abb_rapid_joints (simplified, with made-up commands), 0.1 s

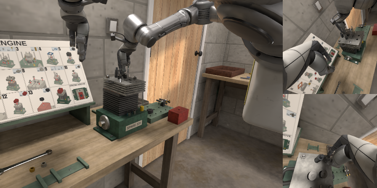R joints 97 41 -97 106 61 -82 118, 698 -69 257, 0 0 -100, 89 -46 0, 4, tips 16 36 135, 18 65 135, 7 47 71, -11 45 63. L joints 109 79 -106 129 78 -39 45, 595 195 352, 0 0 -100, -81 58 0, 11, tips 15 -31 134, 16 -70 136, 7 -47 80, -11 -44 71. Torso joints 691. Base. Camera 42 512 422, 64 -71 -29, -73 -68 6
T_ROB_R: MoveAbsJ [96.6,40.6,-97.4,105.5,61.5,-81.7,118.2], v10, fine, tool0;
T_ROB_R: g_MoveTo 4.0;
T_ROB_R: Set_thumb [16.1,35.7,134.6];
T_ROB_R: Set_index [17.8,64.8,134.6];
T_ROB_R: Set_middle [6.8,47.1,70.6];
T_ROB_R: Set_ring [-11.2,44.6,62.6];
T_ROB_L: MoveAbsJ [108.9,78.8,-105.8,128.9,78.1,-39.3,44.9], v10, fine, tool0;
T_ROB_L: g_MoveTo 11.1;
T_ROB_L: Set_thumb [15.4,-31.4,133.8];
T_ROB_L: Set_index [16.2,-70.4,135.7];
T_ROB_L: Set_middle [6.7,-47.0,80.1];
T_ROB_L: Set_ring [-10.7,-43.8,70.9];
Set_torso [690.6];
Set_base [0.0,0.0,0.0];

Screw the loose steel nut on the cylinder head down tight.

T_ROB_R: MoveAbsJ [94.4,47.4,-97.9,109.5,54.1,-64.7,96.3], v300, fine, tool0;
T_ROB_R: g_MoveTo 5.5;
T_ROB_R: Set_thumb [16.1,35.7,133.7];
T_ROB_R: Set_index [17.7,65.7,134.6];
T_ROB_R: Set_middle [6.8,47.1,70.7];
T_ROB_R: Set_ring [-11.3,45.0,62.3];
T_ROB_L: MoveAbsJ [108.9,78.9,-105.8,128.8,78.2,-39.3,44.7], v10, fine, tool0;
T_ROB_L: g_MoveTo 10.8;
T_ROB_L: Set_thumb [15.3,-31.4,133.8];
T_ROB_L: Set_index [15.9,-71.1,135.6];
T_ROB_L: Set_middle [6.5,-47.0,79.7];
T_ROB_L: Set_ring [-11.0,-43.9,70.7];
Set_base [-0.1,0.0,0.0];
